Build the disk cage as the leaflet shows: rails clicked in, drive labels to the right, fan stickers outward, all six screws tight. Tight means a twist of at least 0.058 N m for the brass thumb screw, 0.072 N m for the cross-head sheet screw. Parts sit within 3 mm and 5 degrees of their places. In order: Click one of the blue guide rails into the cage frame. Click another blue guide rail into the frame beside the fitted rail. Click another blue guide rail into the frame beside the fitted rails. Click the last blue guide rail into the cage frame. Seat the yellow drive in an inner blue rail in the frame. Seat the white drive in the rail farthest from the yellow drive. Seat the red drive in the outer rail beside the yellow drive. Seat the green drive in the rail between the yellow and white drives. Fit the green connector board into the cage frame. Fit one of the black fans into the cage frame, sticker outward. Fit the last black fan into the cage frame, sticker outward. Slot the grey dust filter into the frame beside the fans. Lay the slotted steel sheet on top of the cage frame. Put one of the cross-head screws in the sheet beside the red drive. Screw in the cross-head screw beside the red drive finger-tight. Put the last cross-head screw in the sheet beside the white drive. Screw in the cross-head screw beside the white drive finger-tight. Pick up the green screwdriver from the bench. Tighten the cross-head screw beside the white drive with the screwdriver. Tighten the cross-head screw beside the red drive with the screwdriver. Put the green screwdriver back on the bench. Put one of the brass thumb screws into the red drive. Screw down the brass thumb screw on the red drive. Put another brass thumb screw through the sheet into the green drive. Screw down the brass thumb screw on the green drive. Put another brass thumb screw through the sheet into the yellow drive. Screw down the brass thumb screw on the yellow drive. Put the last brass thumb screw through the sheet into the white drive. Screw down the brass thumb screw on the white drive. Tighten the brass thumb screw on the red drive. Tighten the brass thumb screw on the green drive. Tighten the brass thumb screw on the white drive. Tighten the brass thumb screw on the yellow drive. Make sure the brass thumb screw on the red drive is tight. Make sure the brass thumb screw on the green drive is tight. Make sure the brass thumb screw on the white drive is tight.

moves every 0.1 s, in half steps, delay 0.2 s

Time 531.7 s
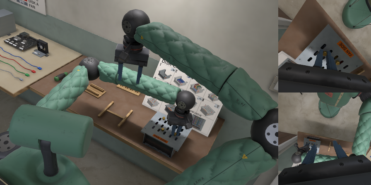C537 R513639447500600500400500510054e597601356 L579733476500600500400500499013e465686530

L496496501
hold
hold
L498498498
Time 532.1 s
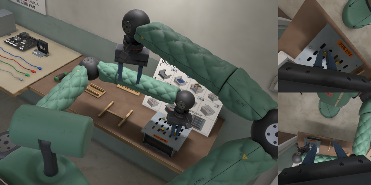C537 R513639447500600500400500510054e597601356 L578733477500600500400500499013e465686530

L496500499
L496502499
hold
hold
hold
